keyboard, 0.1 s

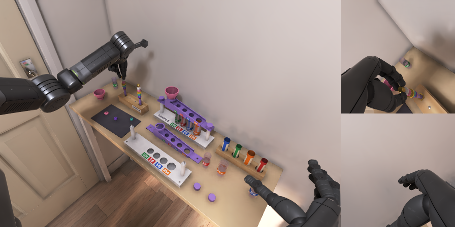R 212 323 185, -4 29 96, 96 -24 11, 96, tips 15 -12 123, 21 106 124, 4 106 125, -13 107 122, -28 104 102. L -221 497 794, 0 100 0, 58 0 -82, 9, tips 15 -34 124, 23 -59 126, 7 -58 126, -10 -41 66, -22 -39 59. Base. Camera 659, 1 68 73, 100 -2 0

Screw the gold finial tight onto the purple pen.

L> e5 x8 index 0 1 0 middle 0 2 0
